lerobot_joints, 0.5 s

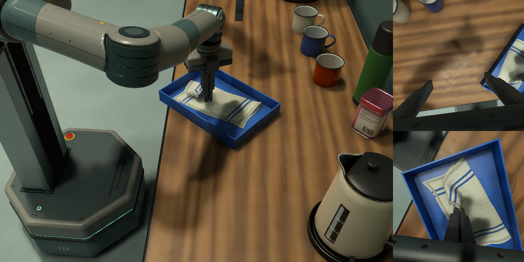R joints 92 32 -105 105 -92 75 -41, 583 -138 836, 0 0 -100, 91 41 0, 2. L joints 93 26 -82 86 92 -99 60, 665 128 996, 0 0 -100, 0 -100 0, 128. Torso joints 661. Camera 633 -1077 1624, -6 71 -70, 100 8 0
{"right_j1.pos": 92.2, "right_j2.pos": 32.0, "right_j3.pos": -105.4, "right_j4.pos": 104.8, "right_j5.pos": -92.1, "right_j6.pos": 75.4, "right_j7.pos": -41.2, "right_grip.pos": 2, "left_j1.pos": 93.2, "left_j2.pos": 26.4, "left_j3.pos": -82.3, "left_j4.pos": 86.4, "left_j5.pos": 92.2, "left_j6.pos": -99.2, "left_j7.pos": 60.5, "left_grip.pos": 100, "t1.pos": 660.6}

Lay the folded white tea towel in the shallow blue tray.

{"right_j1.pos": 91.5, "right_j2.pos": 29.8, "right_j3.pos": -105.2, "right_j4.pos": 102.2, "right_j5.pos": -92.0, "right_j6.pos": 75.3, "right_j7.pos": -41.5, "right_grip.pos": 0, "left_j1.pos": 93.2, "left_j2.pos": 26.3, "left_j3.pos": -82.3, "left_j4.pos": 86.3, "left_j5.pos": 92.2, "left_j6.pos": -99.2, "left_j7.pos": 60.4, "left_grip.pos": 100, "t1.pos": 660.5}
